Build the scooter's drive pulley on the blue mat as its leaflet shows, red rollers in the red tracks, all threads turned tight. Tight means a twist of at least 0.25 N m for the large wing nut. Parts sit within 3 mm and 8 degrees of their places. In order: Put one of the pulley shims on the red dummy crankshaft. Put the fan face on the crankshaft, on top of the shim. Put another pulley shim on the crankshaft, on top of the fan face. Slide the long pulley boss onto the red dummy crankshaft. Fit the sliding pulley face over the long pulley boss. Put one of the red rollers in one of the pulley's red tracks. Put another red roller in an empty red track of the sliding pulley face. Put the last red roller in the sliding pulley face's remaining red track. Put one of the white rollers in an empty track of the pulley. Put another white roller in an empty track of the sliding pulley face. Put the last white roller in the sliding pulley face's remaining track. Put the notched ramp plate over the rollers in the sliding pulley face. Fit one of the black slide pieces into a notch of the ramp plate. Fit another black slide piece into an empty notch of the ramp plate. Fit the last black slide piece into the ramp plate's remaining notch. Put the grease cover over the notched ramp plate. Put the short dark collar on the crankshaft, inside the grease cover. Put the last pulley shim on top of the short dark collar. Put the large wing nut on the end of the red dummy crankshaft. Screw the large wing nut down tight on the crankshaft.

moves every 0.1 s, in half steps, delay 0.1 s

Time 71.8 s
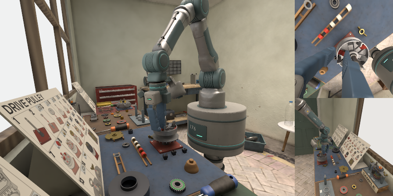C509 R510548387504600506560493580025e557421433

R499464502
R500450500500502500500
R497450497503506499500
R493466491504510495500
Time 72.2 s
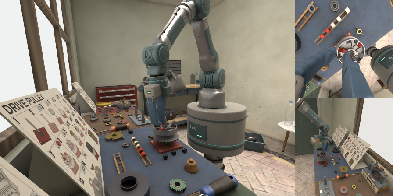C509 R509541387504600506561493579025e560419436

R478494474508520490500
R464518455514532486500
R449536436518546482500
R445544428518552477500
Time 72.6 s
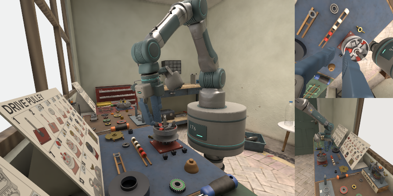C509 R504541380513598512572482567025e555424430

R455554441514550476500
R472558463510540480500
R488550482505528487500
R498536495502516494500
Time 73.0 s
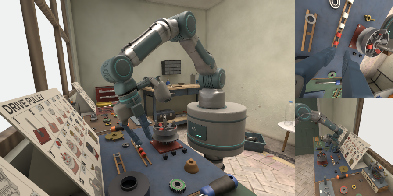C509 R496552369532593515585464538025e538446417

R502518501499508497500
R501506503
hold
hold
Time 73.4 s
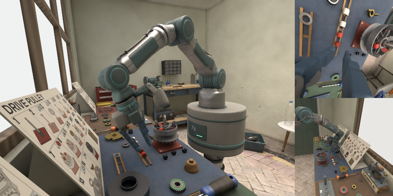C509 R496556368535593514586462534025e535450416

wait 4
R497516514
R493534523
R494544526
R496538516
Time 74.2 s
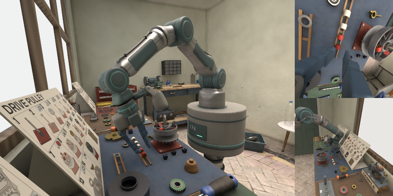C509 R495559370535593513586463534025e534452416

R499532508
R498522504
R499510502
hold
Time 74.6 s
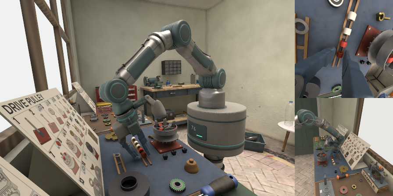C509 R494567372535593513586462534025e531455416

hold
R502498501500500500486
hold
hold
hold
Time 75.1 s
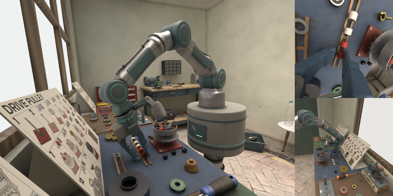C509 R494567372535593513586462534024e531455415

hold
hold
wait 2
R501476503
R501452503500504500500
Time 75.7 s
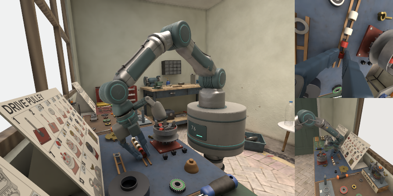C509 R494567372535593513586462534014e531455415

R499428502498516504500
R500416500500532506500
R500410500498546510500
R503410503498556510500
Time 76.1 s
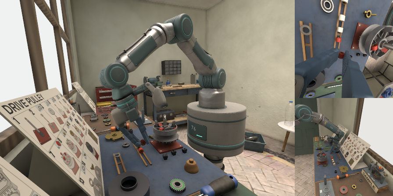C509 R494553371534594508592466520014e535447419

R509414515499564513500
R517420527501568513500
R527438544503570514500
R536456560505572513500
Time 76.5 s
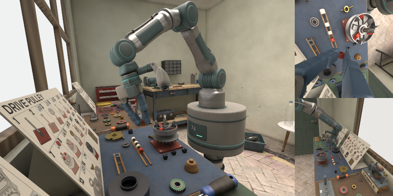C509 R496537375525597494594474477014e544432429

R542478571507572514500
R545492575510572513500
R548504574511568511500
R545510570511562509500
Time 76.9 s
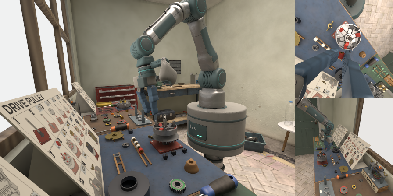C509 R504533389511599489572484433014e558417442

R537524558510552506500
R526536543509542504500
R514540523507530503500
R506534511504520502500
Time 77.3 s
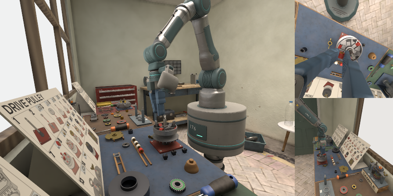C509 R511540399504600493543492410014e564413447

R503518503502510501500
hold
hold
hold
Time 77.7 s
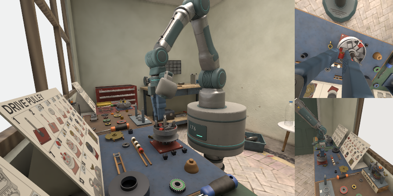C509 R511543400503600494539493408014e563414446

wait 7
R502498501
hold
hold
R504512502499504502500
R504526502499506502500
R503532499
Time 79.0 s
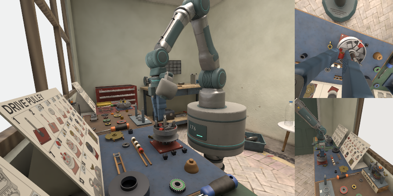C509 R511545399503600494538493408014e563414446

R501524498
R502512501
hold
hold
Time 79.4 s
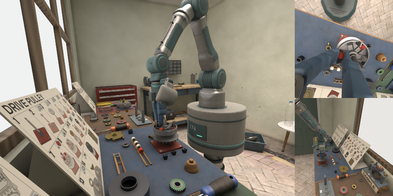C509 R511549399502600493537493407014e561416444

hold
hold
hold
R501498503500500500510
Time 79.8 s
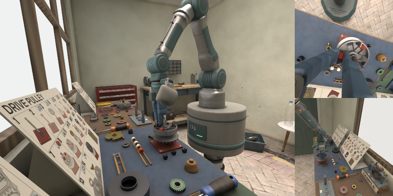C509 R511549399502600493537493407014e561416444

hold
hold
hold
R502496501
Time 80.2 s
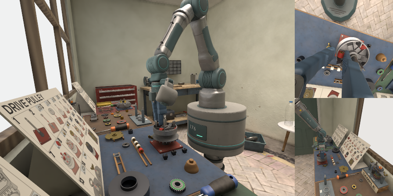C509 R511549399502600493537493407024e561416444

R502490501
R501484503
R500480504
R498480506
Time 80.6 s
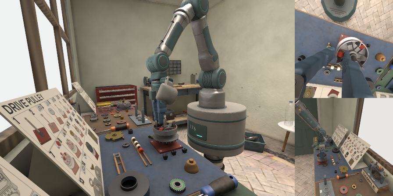C509 R511547399502600493537493407024e561415444

R498494506
R500508504
R501514503
R502510501
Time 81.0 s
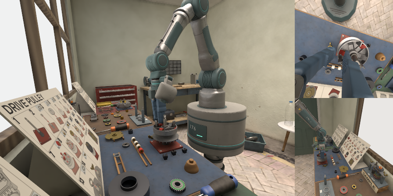C509 R511547400502600493537493407024e562415445

R503504499
R504500495
R504492495
R503482499
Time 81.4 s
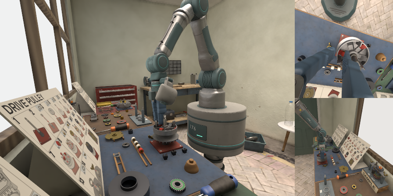C509 R511548399502600494537493407024e561415444

R501460503
R501440503
R494424498
R487420490500504500500
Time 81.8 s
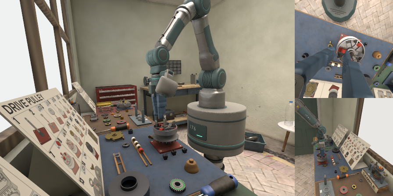C509 R511540399502600493537493407024e565413447

R470436479500520500500
R459462472501542498500
R455488468501566498500
R456502471502580501500
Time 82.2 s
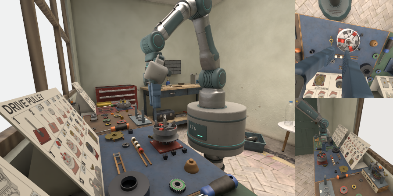C509 R505529395502600493518493402024e567412449

R459508472501588503500
R462512476499590502500
R464518477499592502500
R465520479499590502500
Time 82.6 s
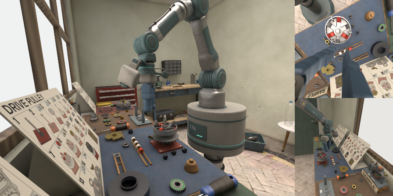C509 R496531389498600494458494410024e561416444

R466526477501590503500
R468534478501586503500
R468552478499568502500
R467566480499546502500
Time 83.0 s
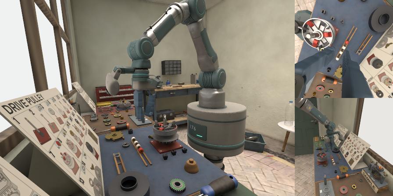C509 R489538384494600497413494451024e555421438

R476576486500524500500
R487576490
R495558496499500502500
R499538502
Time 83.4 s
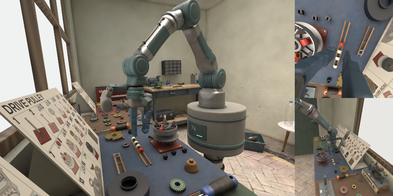C509 R484554380494600498407494464024e545430429

R503518503
hold
hold
hold
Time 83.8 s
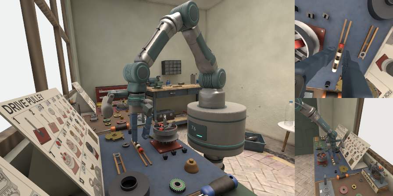C509 R484557381494600498407493464024e545431429

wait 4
R506516492
R508534482
R508544482
R506538492
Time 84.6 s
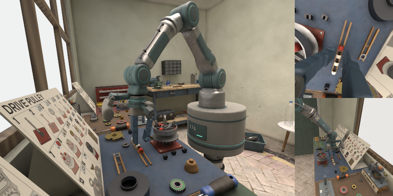C509 R485560379494600498407493464024e544433427

R506528500
R506520502
R504510502
hold
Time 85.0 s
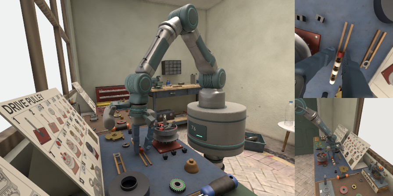C509 R486567377494600498407493464024e542437424

R501498503
hold
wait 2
R501496503500500500486
hold
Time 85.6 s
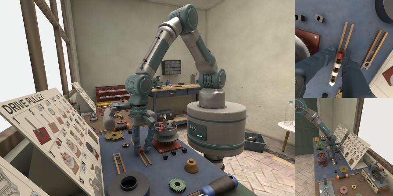C509 R486568377494600498407493464024e542437424

hold
hold
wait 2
R502474501
R502446501
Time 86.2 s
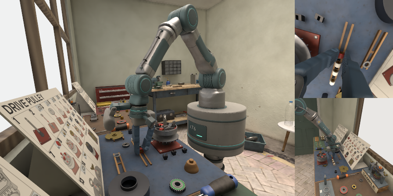C509 R486568377494600498407493464014e542437424

R499410502500506500500
R501390503500512500500
R501372503500518500500
R507370503500520500500
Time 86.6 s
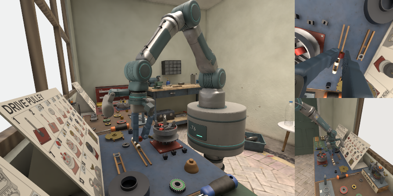C509 R486553377493600498406493468014e547430428

R522378509501522498500
R543394517501524498500
R570418529500526500500
R594444539500526500500
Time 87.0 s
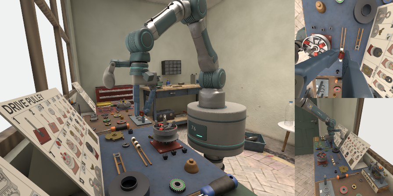C509 R490529379493600499402493483014e557420436

R611476546503524499500
R612504544503524499500
R595538537501522498500
R574562530501520498500
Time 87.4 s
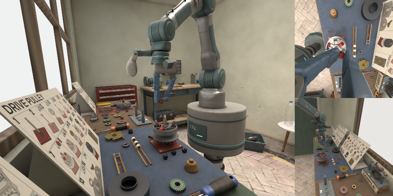C509 R510522387492600500400492500014e572411446

R546578519501516498500
R526578511501512498500
R511564505499508497500
R505544504498506499500
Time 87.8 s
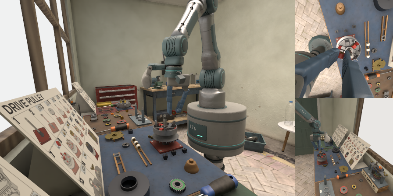C509 R521537391493600501401493512014e573411445

R502520505
hold
hold
hold
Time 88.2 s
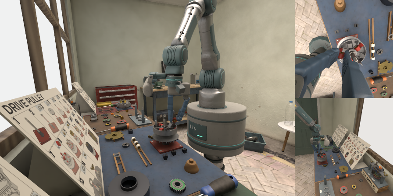C509 R521543391493600501401493515014e571413442

hold
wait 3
R499512502
R497526501
R498532504
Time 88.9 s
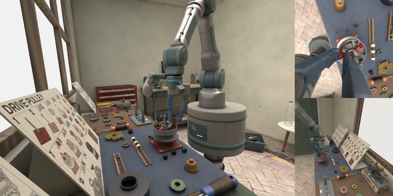C509 R521546391494600501401493515014e569414440

R499524502
R501512503
hold
hold
